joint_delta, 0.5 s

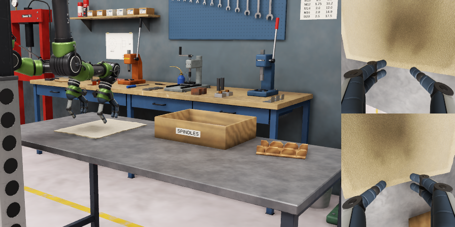R joints -12 -3 92 5 -114 13, 422 -144 77, 25 0 -97, 97 1 25, 50, tips 0 -34 145, 12 33 146, -12 33 147. L joints -22 0 89 11 -112 25, 422 77 77, 25 0 -97, -97 -1 -25, 50, tips 0 34 145, 12 -33 146, -12 -33 146. Torso joints 839. Base. Camera -1070 -1598 458, 80 58 -17, 59 -81 0

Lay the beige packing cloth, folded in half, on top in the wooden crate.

R515609352497486472500t500500500i500500500m500500500 L529606352509489481500t500500500i500500500m500500500 B500500500
